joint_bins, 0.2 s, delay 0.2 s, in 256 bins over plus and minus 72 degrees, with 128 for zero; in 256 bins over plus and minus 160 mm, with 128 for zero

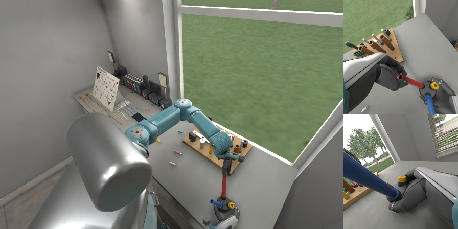R joints 55 15 -93 87 145 25 -14, 458 156 17, -3 93 -36, 100 4 0, 61, tips 15 8 124, 23 83 125, 6 84 125. L joints 86 59 -76 122 71 -95 129, 457 244 147, -3 -46 -89, -40 -81 43, 9, tips 15 -33 124, 24 -56 125, 6 -58 125. Torso joints 274. Base. Camera 286 -167 863, -11 75 -65, 99 9 -6

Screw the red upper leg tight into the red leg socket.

128 128 128 128 128 128 128 122 128 128 128 128 128 128 128 128 128 120 142 128 132 121 164 89 0 128 127 127 127 129 127 128 128 128 128 128 128 128
